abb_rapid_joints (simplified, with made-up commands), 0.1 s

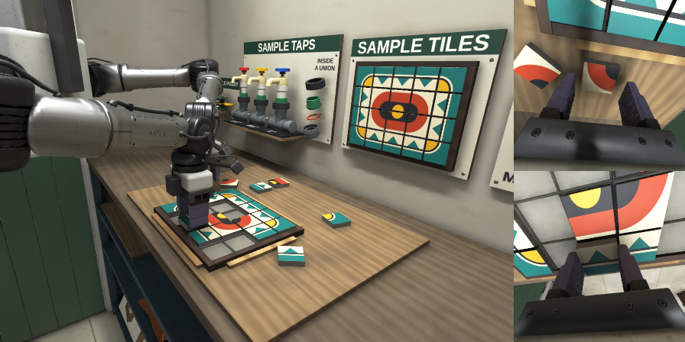R joints 91 54 -104 119 84 -78 30, 446 -245 55, 0 0 -100, 57 -82 0, 47. L joints 94 14 -107 105 90 -74 34, 437 -17 55, 0 0 -100, -83 -55 0, 60. Torso joints 244. Base. Camera 556 -833 352, 4 95 -32, 100 -3 2
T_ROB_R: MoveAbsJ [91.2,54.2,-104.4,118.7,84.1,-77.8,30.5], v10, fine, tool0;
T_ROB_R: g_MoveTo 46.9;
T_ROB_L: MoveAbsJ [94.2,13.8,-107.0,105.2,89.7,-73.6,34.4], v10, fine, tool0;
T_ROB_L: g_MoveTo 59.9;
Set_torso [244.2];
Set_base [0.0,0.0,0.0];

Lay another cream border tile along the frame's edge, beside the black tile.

T_ROB_R: MoveAbsJ [90.5,54.1,-104.6,118.6,83.2,-77.2,30.6], v50, fine, tool0;
T_ROB_R: g_MoveTo 38.0;
Set_base [0.1,0.0,0.0];
